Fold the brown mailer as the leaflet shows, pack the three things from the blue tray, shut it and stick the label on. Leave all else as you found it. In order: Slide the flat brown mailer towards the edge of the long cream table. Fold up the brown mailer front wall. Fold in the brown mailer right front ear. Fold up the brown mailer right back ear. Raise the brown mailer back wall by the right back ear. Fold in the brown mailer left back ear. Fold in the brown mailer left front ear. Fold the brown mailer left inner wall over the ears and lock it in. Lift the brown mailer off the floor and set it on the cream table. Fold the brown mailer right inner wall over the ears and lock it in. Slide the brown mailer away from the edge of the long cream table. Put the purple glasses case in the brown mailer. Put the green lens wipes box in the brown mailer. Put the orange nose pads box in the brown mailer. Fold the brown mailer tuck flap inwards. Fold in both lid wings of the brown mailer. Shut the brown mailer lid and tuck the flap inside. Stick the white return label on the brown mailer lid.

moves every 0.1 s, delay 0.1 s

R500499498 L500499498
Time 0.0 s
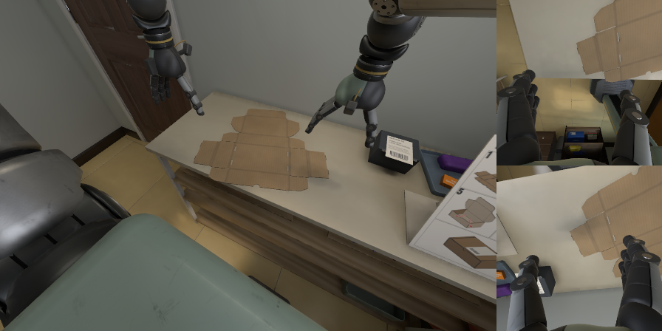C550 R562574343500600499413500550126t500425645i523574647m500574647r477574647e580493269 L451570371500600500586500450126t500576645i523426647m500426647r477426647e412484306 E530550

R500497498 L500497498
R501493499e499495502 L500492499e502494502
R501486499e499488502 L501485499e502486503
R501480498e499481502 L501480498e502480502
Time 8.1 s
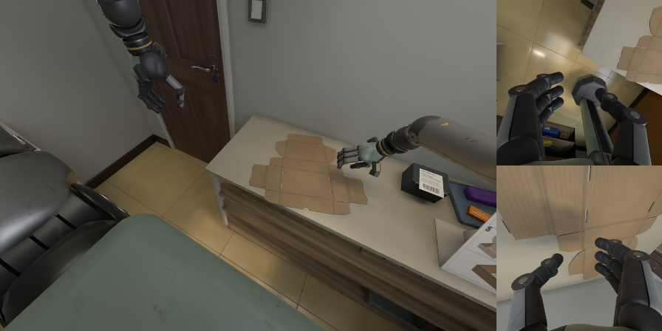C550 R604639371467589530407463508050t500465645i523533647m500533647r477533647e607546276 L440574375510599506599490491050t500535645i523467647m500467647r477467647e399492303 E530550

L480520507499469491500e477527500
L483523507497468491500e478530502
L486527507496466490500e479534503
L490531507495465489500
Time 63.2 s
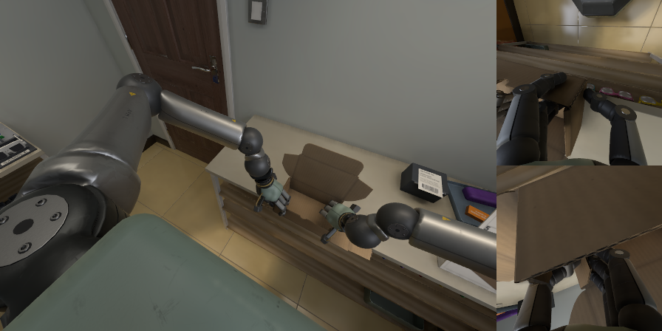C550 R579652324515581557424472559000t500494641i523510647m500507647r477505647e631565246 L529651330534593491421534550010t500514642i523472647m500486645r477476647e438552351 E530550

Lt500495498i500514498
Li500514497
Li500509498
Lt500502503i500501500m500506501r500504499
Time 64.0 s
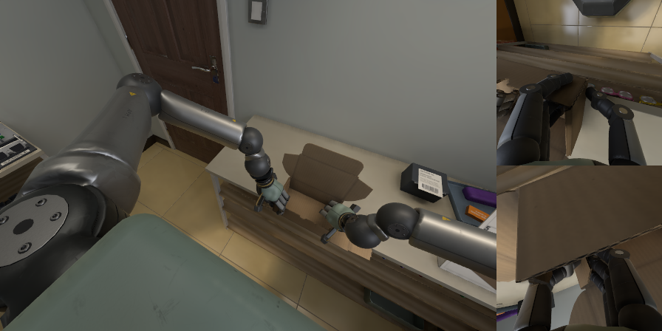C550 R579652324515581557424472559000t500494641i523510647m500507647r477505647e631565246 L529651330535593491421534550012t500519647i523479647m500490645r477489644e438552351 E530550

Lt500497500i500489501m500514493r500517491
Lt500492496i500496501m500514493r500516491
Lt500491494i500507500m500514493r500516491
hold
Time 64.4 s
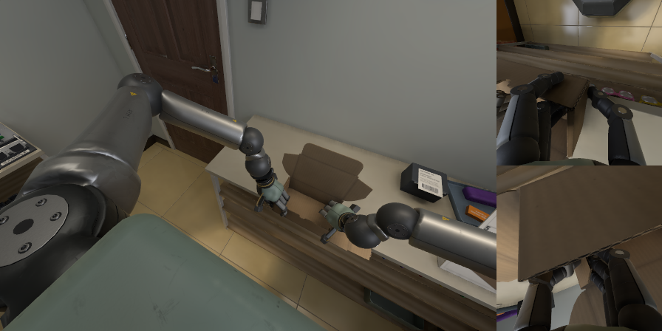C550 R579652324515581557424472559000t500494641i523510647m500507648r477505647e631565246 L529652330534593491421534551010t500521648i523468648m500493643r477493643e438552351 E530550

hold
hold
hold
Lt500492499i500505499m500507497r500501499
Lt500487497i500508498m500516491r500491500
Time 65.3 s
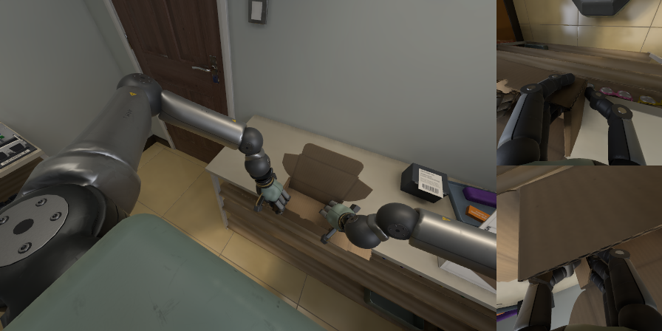C550 R579652323515581557424472559000t500494641i523510647m500507648r477505647e631565246 L529652331534594491420534550007t500516646i523485645m500491644r477484641e438552351 E530550

Lt500477488i500491503r500496502
hold
hold
hold
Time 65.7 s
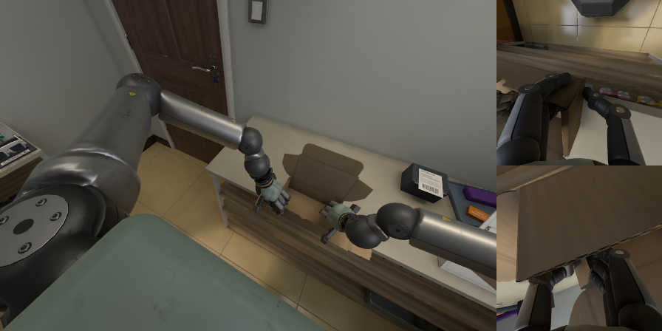C550 R579652323515581557424472559000t500494641i523510647m500507648r477505647e631565246 L528652331534594491420534550006t500512645i523478647m500489645r477478643e438552351 E530550

R501504497t500512494i500490496m500489495r500491496
R502498497498497500500t500501500i500499500m500499500r500499500
R505496495499490501500t500499500i500501500m500501500r500501500
R507494493499483502500
R509493492499480502500t500500499i500500499m500500499r500500499
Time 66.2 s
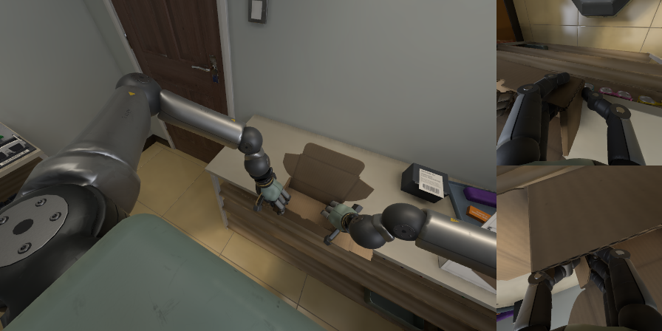C550 R580651322511582557421473554000t500493641i523512648m500509648r477506647e633563242 L529651330534594491420534550004t500511644i523477647m500489645r477478643e437552350 E530550

R509493493500481503500t500499499i500501499m500500499r500500499e513487469 L499499498
R505495496501488502500t500495500i500505499m500504499r500504499e507492481
Rt500490502m500508499r500508499e502498494
Rt500488503i500503500r500509499
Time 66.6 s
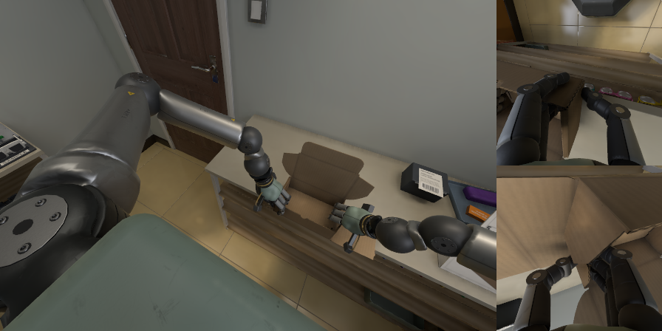C550 R583649320494582557411470533001t500491641i523513647m500510647r477509647e638559230 L528651330534594491420534550004t500511644i523477647m500489645r477478643e437552351 E530550

Rt500492503m500504500r500506500
Rt500496502m500501500r500502500
Rt500500501
R500500498t500502501
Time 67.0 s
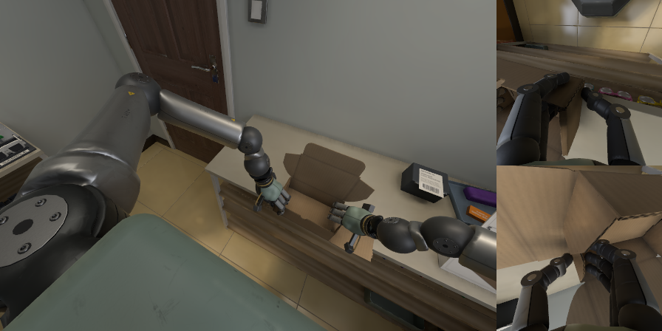C550 R583649320494582557410470533018t500480644i523516647m500516647r477517646e638559229 L528651330534594491420534550004t500510644i523477647m500489645r477478643e437552350 E530550

R499500498
R499500498
hold
hold
R500478496
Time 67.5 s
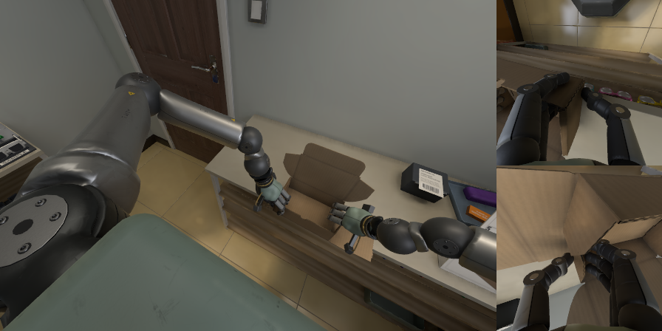C550 R583649319494582557410470533016t500482645i523516647m500516647r477517646e638559229 L528651330534594491420534550004t500510644i523477647m500489645r477478643e437552350 E530550

R499457494500500501500
R492453498500500505500
R483461506501499510500
R472478517503498517500e499498503
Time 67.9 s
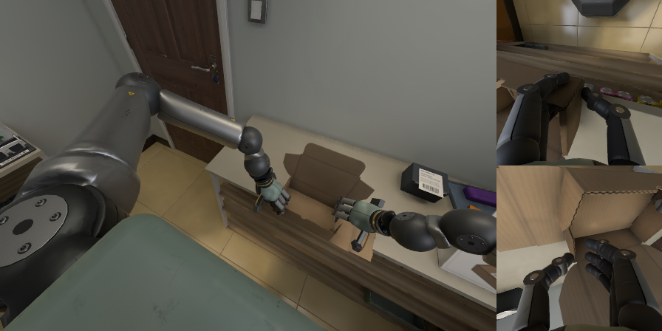C550 R581635318491582557411467533016t500483645i523516647m500516647r477517646e640553226 L528651330534594491420534550004t500510644i523477647m500489645r477478643e437552350 E530550

R463492525504498523500
R459499528504498525500
R459500529504498525500
R458500529505498524500
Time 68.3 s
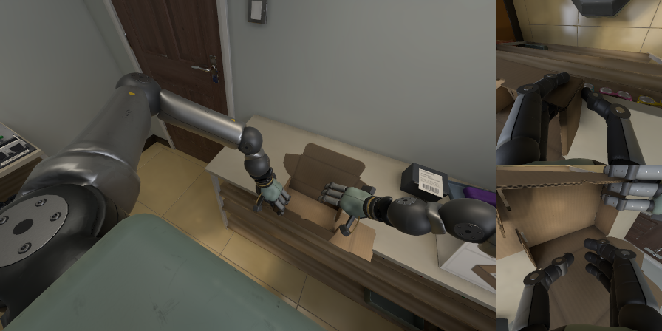C550 R567630328466573560425441529016t500483645i523516647m500516647r477517646e639556229 L528651330534594491420534550004t500510644i523477647m500489645r477478643e437552350 E530550

R460501527505499521500e489527520
R461502524503499515500e487521525
R463502522502499509500e484518529
R464503521501500504500e482514531
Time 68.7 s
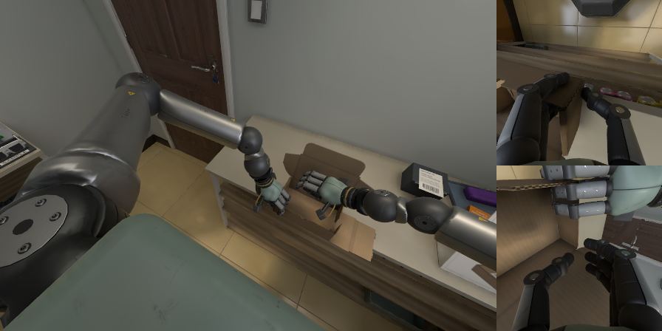C550 R549630340445556562445420524016t500483645i523516647m500516647r477517646e634566238 L528651330534594491420534550004t500510644i523477647m500489645r477478643e437552350 E530550

R468505518e482511529
R478509512e486510520
R490515505e491511510
R498514500e495510503
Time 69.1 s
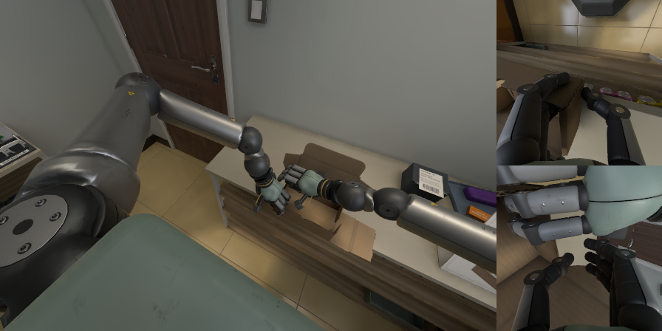C550 R536632347443554562448418524016t500483645i523516647m500516647r477517646e627571249 L528651330534594491420534550004t500510644i523477647m500489645r477478643e437552350 E530550

R500511499e497507501
R500512498
R499514498500500500500t500495502
R500516499t500491503
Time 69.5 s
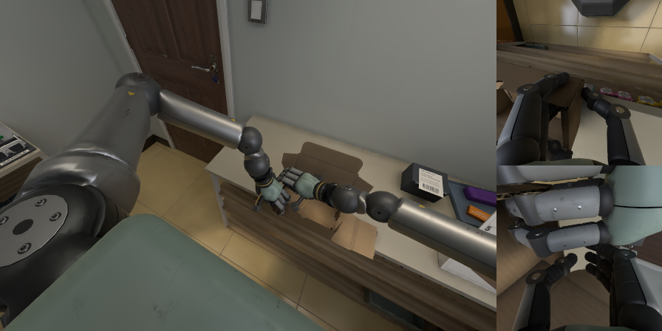C550 R535637348443553563448418523009t500489642i523516647m500516647r477517646e626574250 L528651330534594491420534550004t500510644i523477647m500489645r477478643e437552351 E530550

R500517498t500487505
R501515497t500482507
Rt500477508
Rt500473509
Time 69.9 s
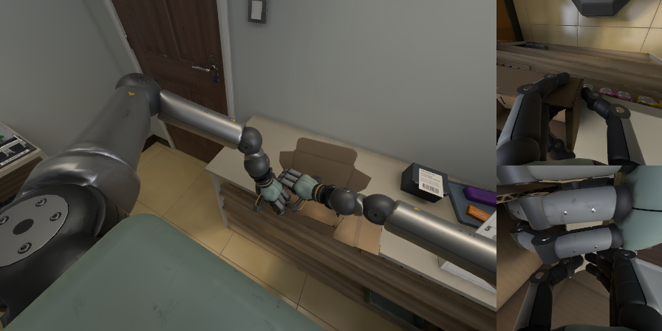C550 R535639349443553563448417522001t500497639i523516647m500516647r477517646e625576250 L528651331534594491420534550004t500510644i523477647m500489645r477478643e437552351 E530550

Rt500469509
R502513497t500466510
R504514496t500464510
R506516495t500461509
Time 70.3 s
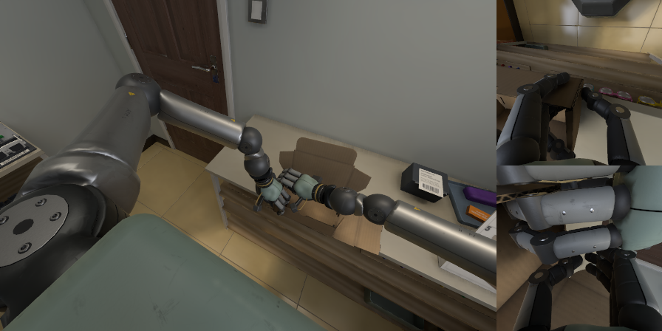C550 R535639349443552563449417522003t500496639i523516647m500516647r477517646e625576250 L528651331534594491420534550004t500510644i523477647m500489645r477478643e437552351 E530550

R507518494t500459509
R507520494t500456508
R506520495t500454508
R504520496t500453508
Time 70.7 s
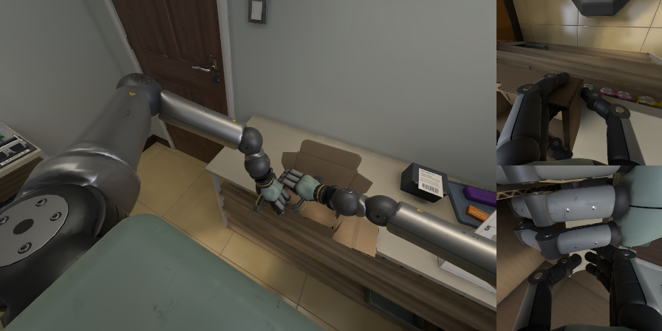C549 R536638349443552564449417522004t500495640i523516647m500516647r477517646e626576249 L529652331534594491420534550004t500510644i523476647m500488646r477478643e438552351 E530550

Rt500453508
Rt500452508
hold
R503520497 Lt500503501i500501500m500512495
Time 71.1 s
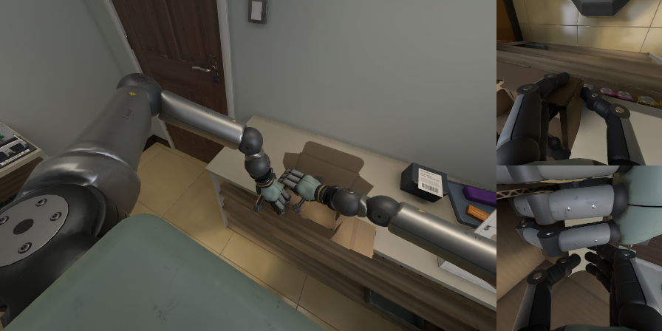C549 R537638348443552564449417522006t500493640i523516647m500516647r477517646e627576249 L529652331534594491420534550004t500509643i523476647m500488646r477478643e438552351 E530550

R503518497 L499495500t500501500i500501500m500501500
R502515497 L498495500i500499500m500499500r500499500
R502514497 L497496501i500498500
R503513497 L495488502t500499499i500497500m500499499r500498500e495491499
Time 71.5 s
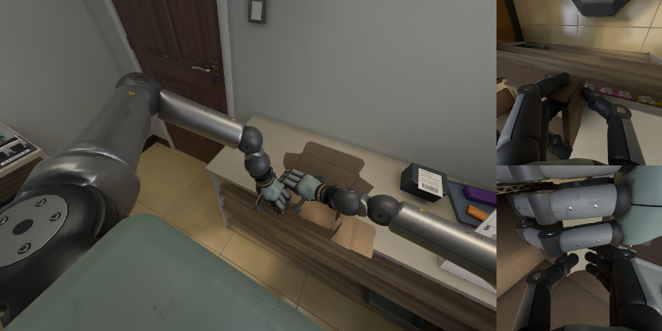C549 R537637348443552564449417522009t500489643i523516647m500516647r477517646e627575250 L529650331534594491421534550008t500512644i523477647m500486647r477478643e437552352 E530550

R503511497e499504499 L490474504t500501500r500498500e486482497
R504511497t500460504e500501500 L489472504t500505500i500495500m500498499r500495501e485483497
L493485501t500514501i500493499m500493498r500489502
Rt500465503 Lt500518501i500491499m500488498r500485502
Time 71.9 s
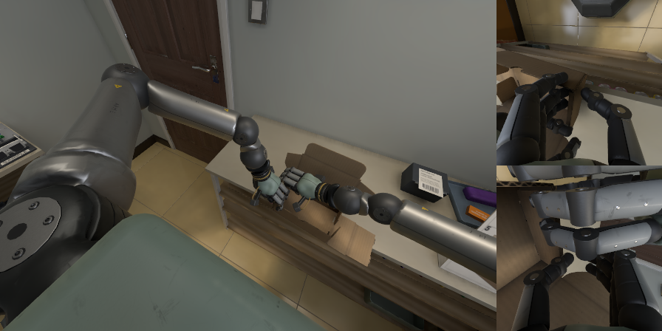C550 R536636348443552563449417522017t500482645i523516647m500516647r477517646e627574249 L525642332534593491421534550014t500512644i523473648m500481647r477475643e433546350 E530550

Rt500467502 Lt500516501m500487499r500487502
Rt500468502 Li500497500m500493501
Rt500469502 L501500500i500501500m500499501r500497501
R505509496498502499500t500467502i500502500m500502500r500502500 L501498500t500503500r500500501
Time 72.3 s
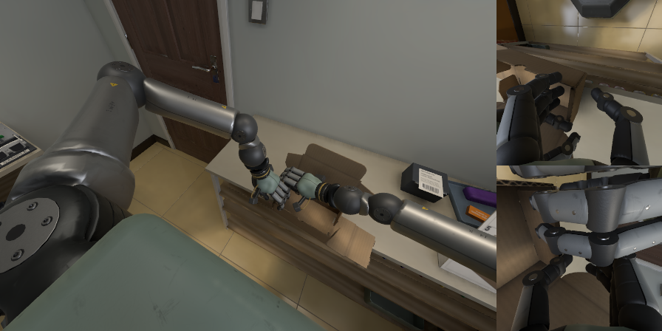C550 R536636348443552563449417522018t500481645i523516647m500516647r477517646e627574249 L525641332534594491420534550043t500529645i523465647m500468646r477461646e432546350 E530550

R508493494498506499500t500463501i500506500m500505500r500505500 L501494500i500503500r500502500
R515480489498509500500t500462499i500509500m500509500r500508500 L502490500500500501500i500503500r500503500
R528480478499506500500t500466497i500511500m500511500r500510500 L506487502501501504500r500503500
R538487468t500479496i500509500m500510500r500510501e522484460 L513488505503502508500r500503500
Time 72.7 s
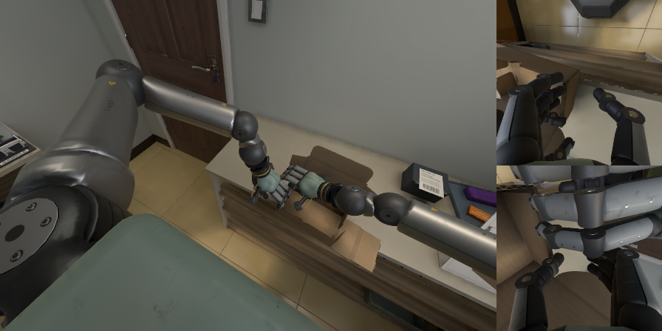C550 R539631346448554567450418527043t500459647i523521647m500521647r477521646e629572246 L525639331534594491420534550045t500532645i523468647m500470647r477461647e432544349 E530550

R541492463498499499500t500491497i500506500r500507500e521481457 L521491509506503513500r500503500
R539495461496497499500t500509500e517482457 L526495512507503517500r500503500
R535498458494496498500t500519502r500501500e514483457 L528497515508503518500r500503500
R530501455493495498500t500522501e511484458 L526503515507502517500r500503500
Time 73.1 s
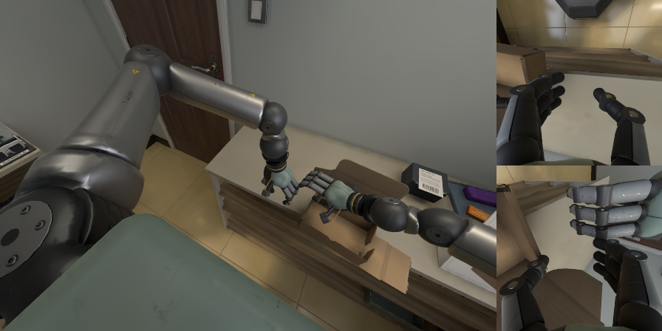C550 R556627332449556565449419530069t500443644i523529647m500530647r477530647e638565228 L532636336516599497418515556045t500532645i523469647m500470647r477465647e452538351 E530550

R532500457493495498500t500518500e508484459 L515522508504502512500
R532501456493495497500e505484460 L506536503502501505500r500502500
R531502457493495497500 L499538501r500502500
R531504458493495497500 L497531500501500500500r500502500
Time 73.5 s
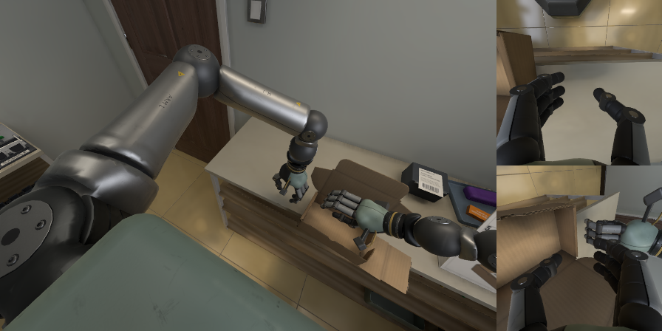C550 R569628313447564556445424534048t500465645i523530647m500531647r477530647e641558209 L539644341499600504419497559045t500532645i523469647m500470647r477467647e474539349 E530550

R531509460494496498500 L498522500r500502500
R533515462495497499500 L499515499
R533522466497498499500
R533527469 L498505500
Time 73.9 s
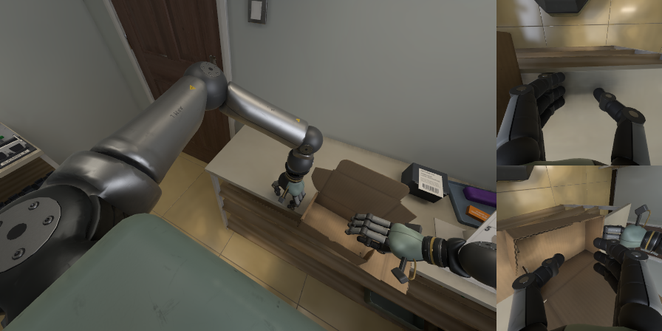C550 R584632296446570547441429537046t500467645i523530647m500531647r477530647e641555192 L539654341499600504419497559043t500532645i523470646m500471646r477470646e477546349 E530550

R532529471 Lm500498501
R528526474 Lm500497501
R515515485 Li500498501r500498500
Li500497502m500496501r500498501
